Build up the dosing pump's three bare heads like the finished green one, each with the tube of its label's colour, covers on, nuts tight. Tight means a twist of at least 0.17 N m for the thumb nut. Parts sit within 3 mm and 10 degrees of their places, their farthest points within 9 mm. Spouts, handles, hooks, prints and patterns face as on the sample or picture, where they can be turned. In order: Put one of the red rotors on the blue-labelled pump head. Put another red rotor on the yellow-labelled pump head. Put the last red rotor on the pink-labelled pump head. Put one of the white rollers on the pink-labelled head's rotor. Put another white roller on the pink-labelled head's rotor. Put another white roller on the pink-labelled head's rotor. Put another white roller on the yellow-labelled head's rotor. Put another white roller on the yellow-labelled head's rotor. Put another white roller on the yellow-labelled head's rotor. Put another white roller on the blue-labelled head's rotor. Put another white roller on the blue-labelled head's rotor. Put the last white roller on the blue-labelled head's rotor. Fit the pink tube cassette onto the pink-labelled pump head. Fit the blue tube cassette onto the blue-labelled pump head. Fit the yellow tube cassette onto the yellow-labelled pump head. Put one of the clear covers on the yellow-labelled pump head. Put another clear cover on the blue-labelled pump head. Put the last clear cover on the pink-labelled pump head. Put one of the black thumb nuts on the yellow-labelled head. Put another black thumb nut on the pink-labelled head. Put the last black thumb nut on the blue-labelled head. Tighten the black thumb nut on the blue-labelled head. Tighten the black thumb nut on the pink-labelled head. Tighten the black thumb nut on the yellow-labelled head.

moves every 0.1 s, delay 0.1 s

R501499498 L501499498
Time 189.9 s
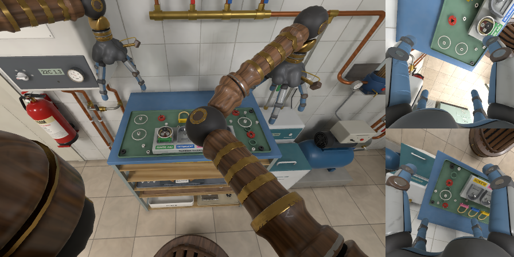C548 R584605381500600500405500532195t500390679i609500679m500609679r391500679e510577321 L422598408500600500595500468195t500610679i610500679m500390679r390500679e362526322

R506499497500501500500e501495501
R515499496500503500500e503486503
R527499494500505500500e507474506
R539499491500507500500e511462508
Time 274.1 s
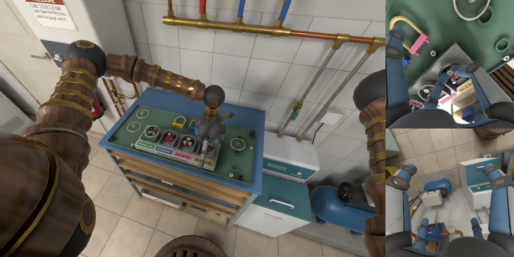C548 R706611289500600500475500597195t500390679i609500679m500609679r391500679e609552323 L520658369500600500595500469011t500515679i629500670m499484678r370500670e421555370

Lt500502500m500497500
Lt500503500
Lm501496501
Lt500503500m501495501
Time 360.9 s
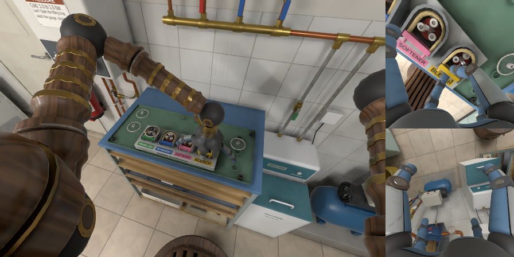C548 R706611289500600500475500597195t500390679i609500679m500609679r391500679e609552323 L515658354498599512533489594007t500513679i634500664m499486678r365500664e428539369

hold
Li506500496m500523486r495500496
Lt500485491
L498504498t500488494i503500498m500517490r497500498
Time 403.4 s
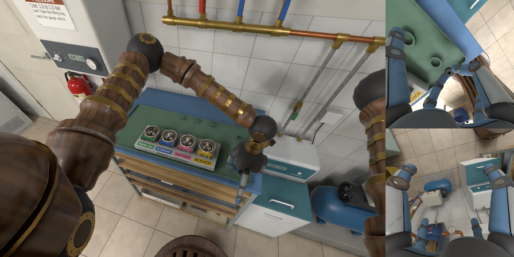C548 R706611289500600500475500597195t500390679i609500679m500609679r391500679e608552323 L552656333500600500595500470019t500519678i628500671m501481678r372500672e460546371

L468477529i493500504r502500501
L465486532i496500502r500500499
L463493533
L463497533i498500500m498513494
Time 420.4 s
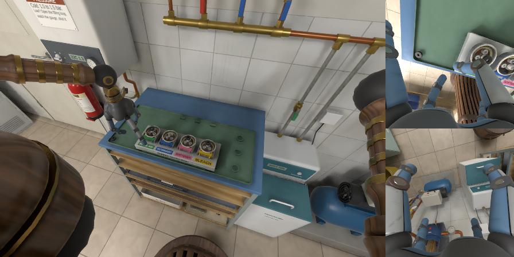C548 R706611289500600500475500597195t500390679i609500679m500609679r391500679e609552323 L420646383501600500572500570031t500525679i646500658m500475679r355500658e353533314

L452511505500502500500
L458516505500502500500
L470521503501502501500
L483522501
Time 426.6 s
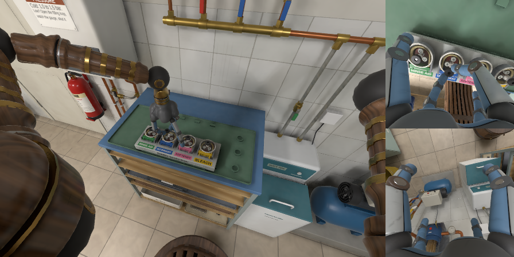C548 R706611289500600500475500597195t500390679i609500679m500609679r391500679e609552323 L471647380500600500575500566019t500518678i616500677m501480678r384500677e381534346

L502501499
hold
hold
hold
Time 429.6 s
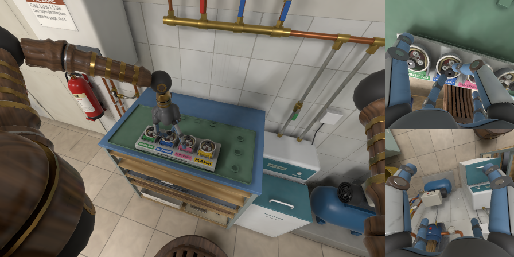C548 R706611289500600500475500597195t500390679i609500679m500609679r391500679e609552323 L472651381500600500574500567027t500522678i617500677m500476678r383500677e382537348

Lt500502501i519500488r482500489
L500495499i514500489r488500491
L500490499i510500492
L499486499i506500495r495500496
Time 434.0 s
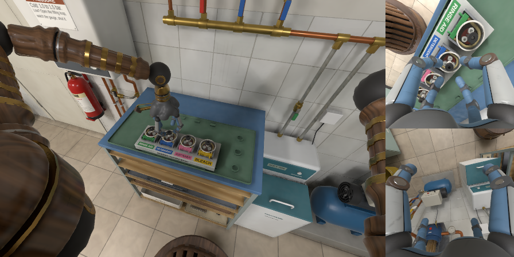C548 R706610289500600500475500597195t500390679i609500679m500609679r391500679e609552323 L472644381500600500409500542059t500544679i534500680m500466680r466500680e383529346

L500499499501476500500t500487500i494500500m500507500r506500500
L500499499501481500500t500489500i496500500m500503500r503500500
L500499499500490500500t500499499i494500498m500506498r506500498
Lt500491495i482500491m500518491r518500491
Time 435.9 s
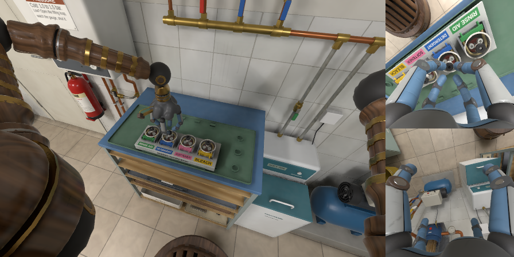C548 R706610289500600500475500597195t500390679i609500679m500609679r391500679e609552323 L472643381500600500401500511032t500526679i525500679m500474679r475500679e384527346

L500510498
L500513499
L500514499
L500510499
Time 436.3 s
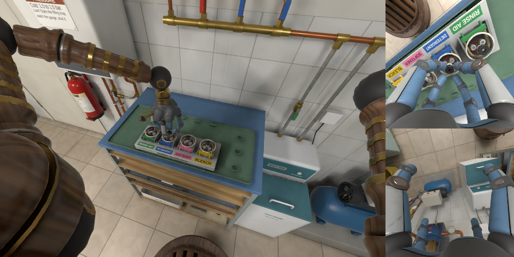C548 R706610289500600500475500597195t500390679i609500679m500609679r391500679e609552323 L472648381500600500401500511032t500526679i525500679m500474679r475500679e385529347

L500506499
L499502499
hold
hold
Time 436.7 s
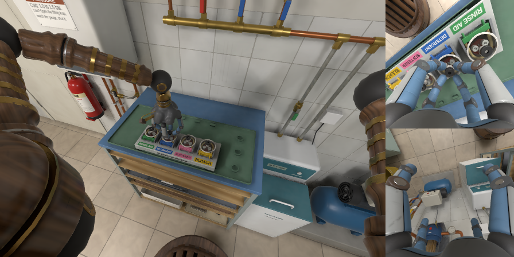C548 R706610289500600500475500597195t500390679i609500679m500609679r391500679e609552323 L472651381500600500401500511032t500526679i525500679m500474679r475500679e385531348

hold
L500499499500505500500t500495500i495500500m500505500r505500500
L500499499500513500500
L500500499500528500500t500495500i495500500m500505500r505500500
L499500499500541500500t500495500i494500500m500505500r506500500
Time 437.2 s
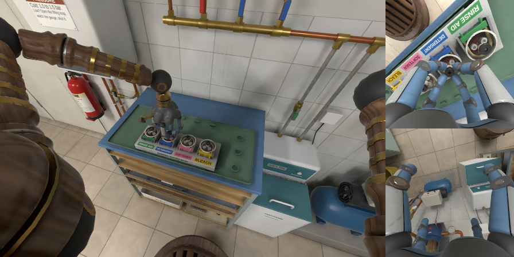C548 R706610289500600500475500597195t500390679i609500679m500609679r391500679e609552323 L472651381500600500402500520025t500522679i522500679m500477679r478500679e385532348

L499500499500547500500t500501500i499501500m500502500r506500500
L500500499500548500500t500496498i492501496m501508496r508500496
L500499499500548500500t500490494i483501490m501517490r516499490
L499499499500548500500t500483490i474501484m501525484r524499483
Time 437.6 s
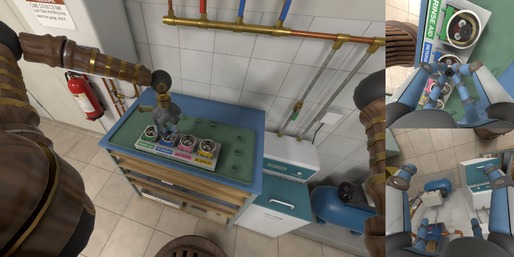C548 R706610289500600500475500597195t500390679i609500679m500609679r391500679e609552323 L472651381500600500436500577021t500520679i520499680m499480679r481501680e384534348

L499499499500548500500i474501483r525499483
L499498499500548500500i475501484r524499484
L499498499500548500500
L500498499501548500500i476501485
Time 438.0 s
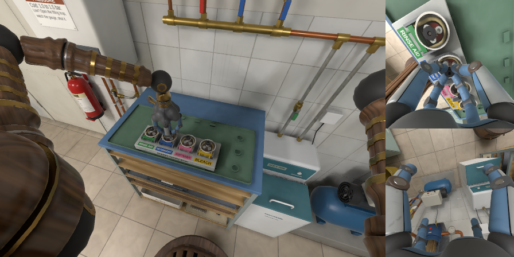C548 R706610289500600500475500597195t500390679i609500679m500609679r391500679e609552323 L472651381500600500503500600017t500518677i518499678m499481678r482501678e383536348

L499498499500548500500
L499498499500548500500
L499498499500548500500
L499498499500548500500
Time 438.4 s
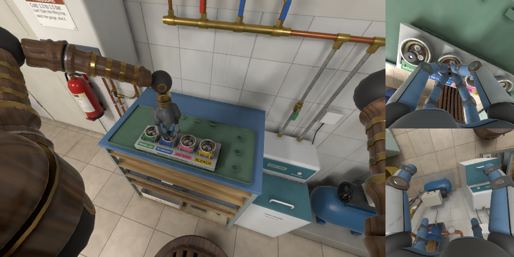C548 R706610289500600500475500597195t500390679i609500679m500609679r391500679e609552323 L472651381499600500569500573017t500518677i518499678m499481678r482502678e382538348

L499498499500548500500r524497485
L499498499500547500500
L499498499500547500500
L499498499500548500500
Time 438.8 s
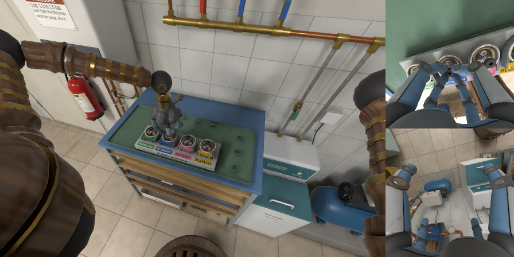C548 R706610289500600500475500597195t500390679i609500679m500609679r391500679e609552323 L472651381499600500600501509017t500518677i518499678m499481678r482501678e381539348

L499498499500548500500
L499498500500548500500
L499498500500548500500
L499498500500548500500
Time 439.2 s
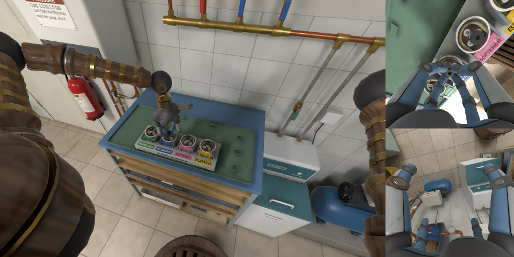C548 R706610289500600500475500597195t500390679i609500679m500609679r391500679e609552323 L472651381500600500580500441017t500518677i518499678m499481678r482501678e381540348

L499498500500548500500
L499498500500548500500
L500498500500548500500
L500498500500548501500
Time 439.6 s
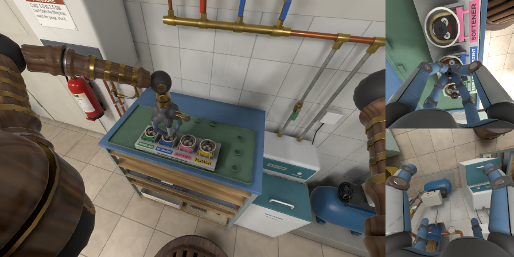C548 R706610289500600500475500597195t500390679i609500679m500609679r391500679e609552323 L472651381500600500520500402017t500518677i518499678m499482678r482501678e380541348

L500498499500548501500
L500498499500548500500
L500498500500547500500
L500498499500543500500
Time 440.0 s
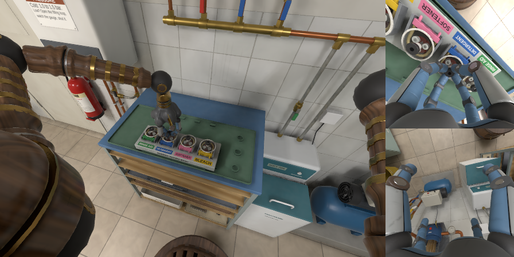C548 R706610289500600500475500597195t500390679i609500679m500609679r391500679e609552323 L472651381500600500450500413017t500518677i518499678m499481678r482501678e380542348

L500498499500526500500
hold
hold
Lr523497485
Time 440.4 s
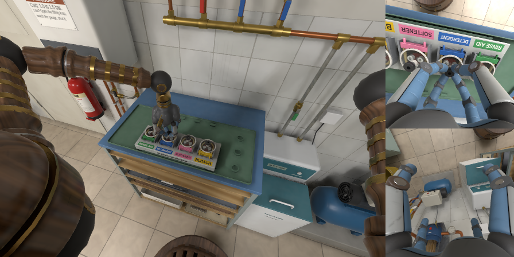C548 R706610289500600500475500597195t500390679i609500679m500609679r391500679e609552323 L472651381500600500420500440017t500518677i518499678m499481678r482501678e380543348

hold
hold
L500497499
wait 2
L500497499500498500500t500489494i482501490m501517490r516498491
L500497499500493500500t500497498i495500497m500505497r505499497
L500497499501485500500t500501500i501500500m500499500r499500500
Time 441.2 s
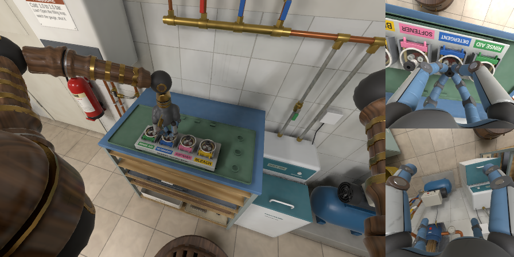C548 R706610289500600500475500597195t500390679i609500679m500609679r391500679e609552323 L472651380500600500422500438017t500518678i519500678m499481678r482501678e380543348

L500497499501476500500t500501500m500499500r499500500
L500498499500465500500t500501500i501499500m500498500r499500500
L500498499500456500500t500502499i502499499m499498499r498500499
L500499499500453500500t500503499i503499499m499497499r497501499
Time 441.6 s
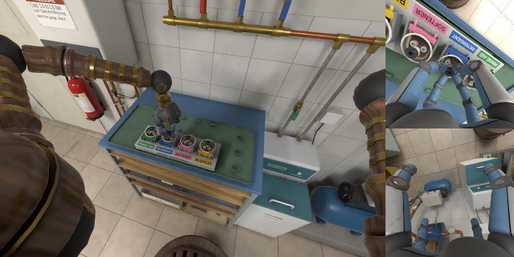C548 R706610289500600500475500597195t500390679i609500679m500609679r391500679e609552323 L472651381500600500455500411023t500521678i521500679m500479678r479500679e380542348

L500500499500452500500t500503499r497501499
L500500499500451500500
L499499499500451500500t500501501i502500501m501499501r498500501
L499499499501452500500i502501501m501499501r498499501
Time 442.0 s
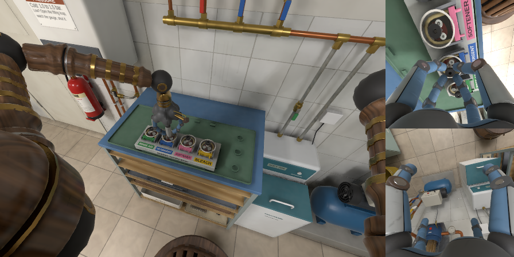C548 R706610289500600500475500597195t500390679i609500679m500609679r391500679e609552323 L472651381499600500526500404028t500524677i524499678m499476677r476501678e381541348

L499499499501452500500t500501501m501498501
L500499499500452499500
L500499499500452499500
L500500499500452500500
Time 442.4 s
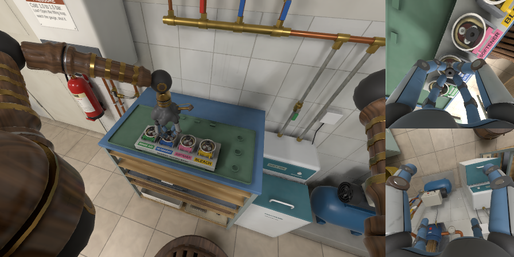C548 R706610289500600500475500597195t500390679i609500679m500609679r391500679e609552323 L472651381500600500584500446031t500525678i525500679m500475679r475500679e381540348

L500499498500452500500e504502503
L500499499501451500500
L499499499501451500500
L499499499500452500500
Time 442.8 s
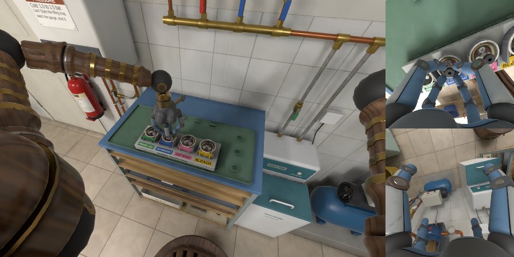C548 R706611289500600500475500597195t500390679i609500679m500609679r391500679e609552323 L472651381500600500599500516031t500525678i525500679m500474679r475500679e381539348

L500499499500452500500
L500499499500452500500
L500499499501452500500
L500499499501452500500
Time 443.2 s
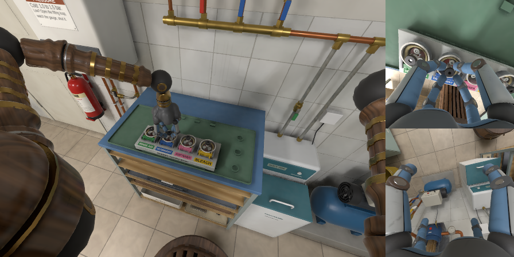C548 R706611289500600500475500597195t500390679i609500679m500609679r391500679e609552323 L472651381500600500563500578031t500525678i525500679m500474679r475500679e382537348

L500499498500452500500
L500500498500452500500
L500500499500452500500
L500499499500451500500
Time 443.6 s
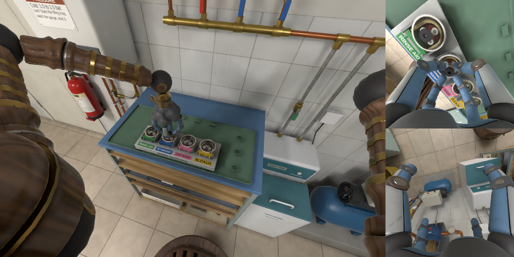C548 R706611289500600500475500597195t500390679i609500679m500609679r391500679e609552323 L472651381500600500495500600031t500525678i525500679m500474679r475500679e383535348

L500499499500451500500
L500499499500452500500e502500502
L499499499501452500500
L499499499501452500500
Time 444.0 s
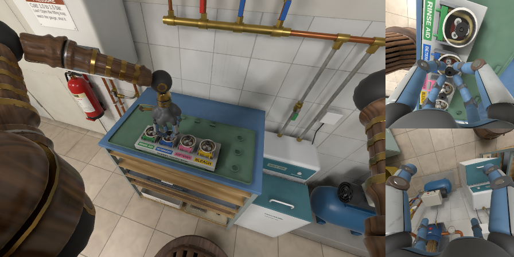C548 R706611289500600500475500597195t500390679i609500679m500609679r391500679e609552323 L472651381500600500429500570031t500525678i525500679m500474679r475500679e384534348

L500499499500452500500
L500500499500461500500
L500500499500480500500
L499499499
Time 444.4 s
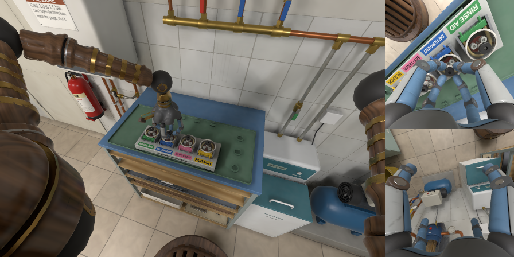C548 R706611289500600500475500597195t500390679i609500679m500609679r391500679e609552323 L472651381499600500401499516031t500525678i525500679m500474679r475500679e385532349

hold
hold
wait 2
L500500499
L500501499
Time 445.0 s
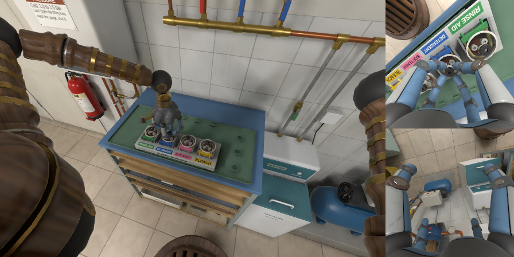C548 R706611289500600500475500597195t500390679i609500679m500609679r391500679e609552323 L472651381499600500401499515031t500525678i525500679m500474679r475500679e385532348

hold
hold
hold
L499499499500505500500t500496500i495500500m500504500r505500500
